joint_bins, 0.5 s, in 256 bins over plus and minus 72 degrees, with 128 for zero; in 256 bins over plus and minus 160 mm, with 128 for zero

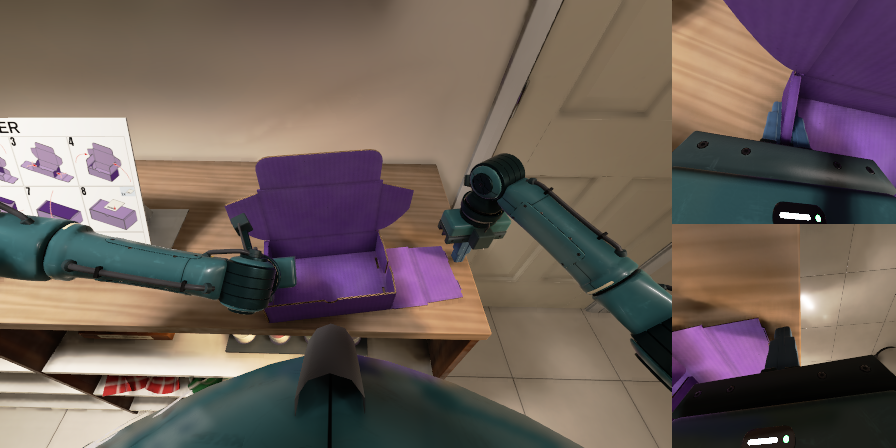R joints 38 36 -39 90 49 -100 25, 482 -263 12, 0 -1 -100, 11 -99 1, 0. L joints 74 35 -111 119 23 -81 107, 442 124 29, 63 8 -77, 11 -99 -1, 9. Torso joints 458. Base. Head -1 48. Camera 107 -1 525, 67 -1 -74, -1 -100 0

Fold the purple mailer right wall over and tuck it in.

129 126 128 128 128 127 130 0 128 128 128 128 128 128 128 0 128 128 128 128 128 128
